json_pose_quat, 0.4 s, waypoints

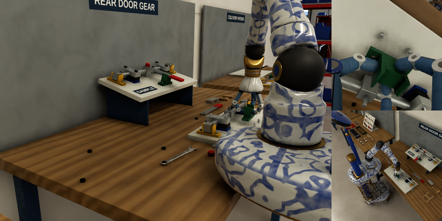R 265 -377 62, 1 1 -100, 0 100 1, 30, tips 0 -23 132, 21 11 132, -20 10 132. Base. Camera -27 742 376, 50 -82 -26, -85 -52 0
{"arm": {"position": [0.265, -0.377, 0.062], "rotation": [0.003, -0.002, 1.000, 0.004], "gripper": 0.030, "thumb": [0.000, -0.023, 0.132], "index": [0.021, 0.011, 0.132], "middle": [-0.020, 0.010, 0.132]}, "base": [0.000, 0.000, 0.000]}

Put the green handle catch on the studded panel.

{"arm": {"position": [0.254, -0.378, 0.062], "rotation": [0.001, -0.001, 1.000, 0.007], "gripper": 0.015, "thumb": [0.000, -0.019, 0.130], "index": [0.010, 0.008, 0.126], "middle": [-0.010, 0.007, 0.126]}}
